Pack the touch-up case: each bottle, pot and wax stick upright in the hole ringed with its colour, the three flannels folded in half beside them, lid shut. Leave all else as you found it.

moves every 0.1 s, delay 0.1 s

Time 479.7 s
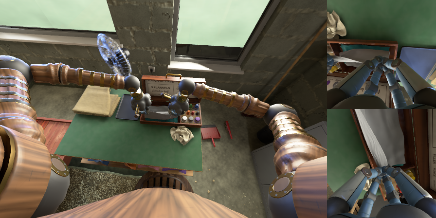C557 R519688360487599506591510540000t500492680i510500681m500511684r490503683e623620315 L470687364514599504425513435000t500511682i512504684m499493682r489501682e369576335

R500505500499505500500 L500508500e506503504
R499506500499506499500 L500508501499500501500e506505504
R499507501499506499500 L500508502e507507504
R499507502499507500500 L500508503e507506504
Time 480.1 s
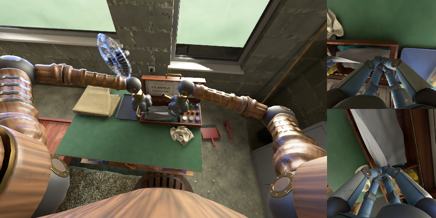C557 R519691361487599505594510533000t500492680i510500681m500511684r490502683e622622314 L470691364512599503425511435000t500511681i512504684m499493682r489501682e371578336

R499507502499508500500 L500508503500500501500
R500507503499508499500 L501508505
R500506504499508499500 L501508507499499501500
R499506507499508499500 L501507509
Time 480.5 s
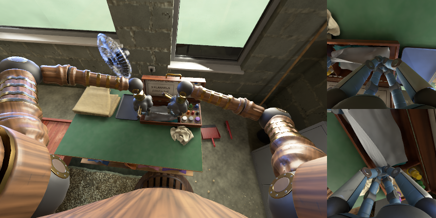C557 R519694362489599505597510522000t500492680i510500681m500511684r490502683e620625313 L471695367511599502424510435000t500511681i512504684m499493682r489501682e373580338

R499507508499509499500 L501507511500500501500
R499506509500509499500e493503503 L500506511500501502500
R500506510500509499500e494501504 L500506511500500502500
R501505510500509499500 L501505511
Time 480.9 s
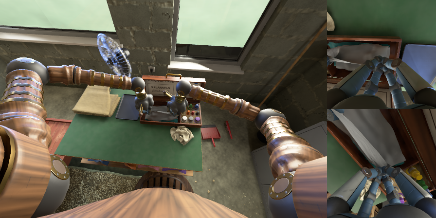C557 R519697366490599504599509508000t500492680i510500681m500511684r490502683e618627313 L471698371509600501424507435000t500511681i512504684m499493682r489501682e377582340

R500505510500509499500 L500505510500500501500
R500504511500509499500 L500504510501500501500
R500504511501508499500 L500504510501500501500
R499504511502508500500 L500504510501500501500
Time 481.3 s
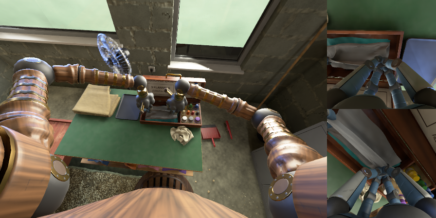C557 R520700371492600505600508494000t500492680i510500681m500511684r490502683e614628314 L472701376507600501425506435000t500511681i512504684m499493682r489501682e380583342

R499504511502508500500 L500504509e510500506
R500503511501507499500 L500503509501500501500e508499505
R500503510501507499500e491507500 L500502509
R500502509501506499500e490512496 L500502508
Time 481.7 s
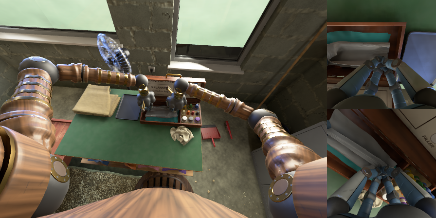C557 R520702377494600507598507483000t500492680i510500681m500511684r490502683e612630315 L472703381506600502424506435000t500511681i512504684m499493682r489501682e383584344

R500502509501505499500e490512496 L500501506
R499501508501505499500e490510497 L499500505501500501500
R499501506501504500500e492509497 L499500505
R500500503501502500500e496505498
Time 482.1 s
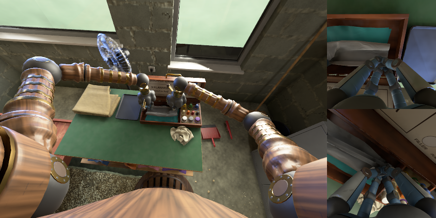C557 R520703381495600508597507475000t500492680i510500681m500511684r490502683e607635313 L473703385505600503424506435000t500511681i512504684m499493682r489501682e385584344

hold
L499500499
L499500499
hold
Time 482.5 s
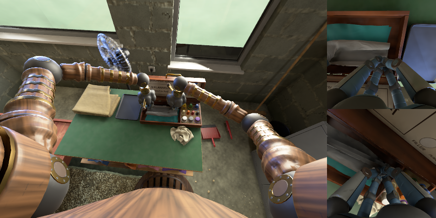C557 R520703382495599509596507473000t500492680i510500681m499511684r490502683e607636313 L473703385505600503424506435000t500511681i512504684m499493682r489501682e385584345

hold
R500497498 L499497498
R499494497 L499494498
R499492497500500500500 L499492498499500499500
R500491496499500501500 L498492497
